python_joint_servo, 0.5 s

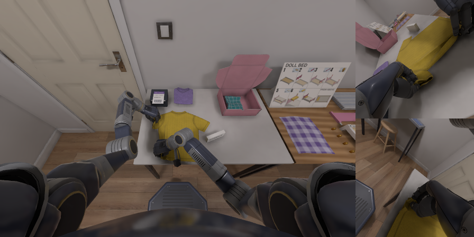R joints 3 9 -44 88 34 -70 -52, 318 87 795, 0 -1 -100, 1 100 -1, 0, tips 16 44 122, 21 58 126, 4 55 125, -12 51 121, -27 53 109. L joints 3 42 14 40 29 -91 -105, 546 154 795, 0 -5 -100, 0 100 -5, 0, tips 17 -42 123, 21 -55 125, 5 -53 124, -12 -51 121, -27 -53 109. Torso joints 637. Base. Head 0 56. Camera 102 1 1486, 56 0 -83, 0 -100 0
right.servo_j([0.048, 0.155, -0.775, 1.541, 0.595, -1.229, -0.900])
right.gripper.move(0.000)
right.move_thumb(0.016, 0.044, 0.122)
right.move_index(0.021, 0.058, 0.126)
right.move_middle(0.004, 0.055, 0.125)
right.move_ring(-0.012, 0.051, 0.121)
right.move_little(-0.027, 0.053, 0.109)
left.servo_j([0.045, 0.737, 0.252, 0.694, 0.512, -1.585, -1.833])
left.gripper.move(0.000)
left.move_thumb(0.017, -0.042, 0.123)
left.move_index(0.021, -0.055, 0.125)
left.move_middle(0.005, -0.053, 0.124)
left.move_ring(-0.012, -0.051, 0.121)
left.move_little(-0.027, -0.053, 0.109)
torso.move(0.637)
base.move(0.000, 0.000, 0.000)
head.move(0.000, 0.978)

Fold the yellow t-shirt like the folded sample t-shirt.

right.servo_j([0.074, 0.122, -0.760, 1.565, 0.612, -1.229, -0.948])
right.move_thumb(0.017, 0.052, 0.119)
right.move_index(0.021, 0.048, 0.123)
right.move_middle(0.004, 0.052, 0.123)
right.move_little(-0.027, 0.052, 0.109)
left.servo_j([0.013, 0.717, 0.239, 0.815, 0.498, -1.644, -1.755])
left.move_thumb(0.016, -0.053, 0.119)
left.move_index(0.020, -0.047, 0.122)
left.move_middle(0.005, -0.051, 0.124)
left.move_ring(-0.013, -0.049, 0.121)
left.move_little(-0.027, -0.052, 0.109)
